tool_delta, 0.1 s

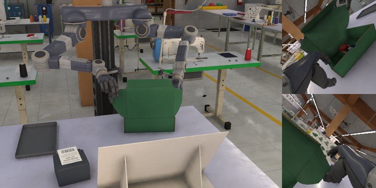R -128 535 1320, 23 78 -59, 28 -63 -73, 62, tips 11 8 124, 24 85 125, 6 85 125, -10 40 67, -21 39 60. L 165 650 1512, -7 95 -29, 24 30 92, 55, tips 15 -12 124, 24 -82 125, 6 -82 125, -9 -40 66, -21 -39 60. Base. Camera 732, 0 36 93, 100 0 0

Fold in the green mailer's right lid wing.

R509491497500493510499t506500501i500499500m500499500r500500500l500500500 L500504513495501500503t500500500i500500500m500496503r500500500l500500500 B500500500
